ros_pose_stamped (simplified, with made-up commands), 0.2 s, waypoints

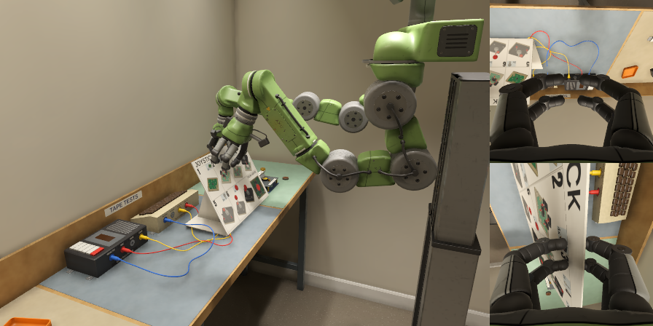R 721 -113 238, 16 0 -99, 99 -1 16, 3, tips 19 -13 127, 18 7 131, -18 7 131, -18 -13 128. L 506 256 342, 42 6 -90, -1 100 6, 20, tips 19 18 131, 18 -18 131, -18 -18 130, -18 18 131. Base. Camera 41 1107 660, 40 -86 -31, -91 -42 -2
right_pose: {position: {x: 0.7207, y: -0.1126, z: 0.2383}, orientation: {x: 0.710, y: 0.700, z: 0.056, w: 0.056}}
right_gripper: {position: 0.0034}
right_thumb: {thumb_x: 0.0187, thumb_y: -0.0126, thumb_z: 0.1274}
right_index: {index_x: 0.0184, index_y: 0.0068, index_z: 0.1305}
right_middle: {middle_x: -0.0184, middle_y: 0.0072, middle_z: 0.1308}
right_ring: {ring_x: -0.0184, ring_y: -0.0125, ring_z: 0.1283}
left_pose: {position: {x: 0.5060, y: 0.2564, z: 0.3420}, orientation: {x: 0.003, y: 0.976, z: 0.032, w: 0.216}}
left_gripper: {position: 0.0197}
left_thumb: {thumb_x: 0.0186, thumb_y: 0.0180, thumb_z: 0.1309}
left_index: {index_x: 0.0184, index_y: -0.0178, index_z: 0.1308}
left_middle: {middle_x: -0.0184, middle_y: -0.0177, middle_z: 0.1305}
left_ring: {ring_x: -0.0184, ring_y: 0.0178, ring_z: 0.1309}
base: {forward: 0.0000, left: 0.0000, turn_left: 0.000}

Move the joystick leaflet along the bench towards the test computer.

right_pose: {position: {x: 0.7279, y: -0.1133, z: 0.2339}, orientation: {x: 0.709, y: 0.701, z: 0.056, w: 0.056}}
right_gripper: {position: 0.0000}
right_index: {index_x: 0.0184, index_y: 0.0053, index_z: 0.1290}
right_middle: {middle_x: -0.0184, middle_y: 0.0062, middle_z: 0.1298}
right_ring: {ring_x: -0.0184, ring_y: -0.0115, ring_z: 0.1283}
left_pose: {position: {x: 0.5061, y: 0.2559, z: 0.3420}, orientation: {x: 0.004, y: 0.976, z: 0.032, w: 0.216}}
left_gripper: {position: 0.0199}
left_thumb: {thumb_x: 0.0187, thumb_y: 0.0174, thumb_z: 0.1308}
left_index: {index_x: 0.0184, index_y: -0.0179, index_z: 0.1307}
left_middle: {middle_x: -0.0184, middle_y: -0.0183, middle_z: 0.1308}
left_ring: {ring_x: -0.0184, ring_y: 0.0179, ring_z: 0.1309}
base: {forward: 0.0000, left: -0.0001, turn_left: 0.000}
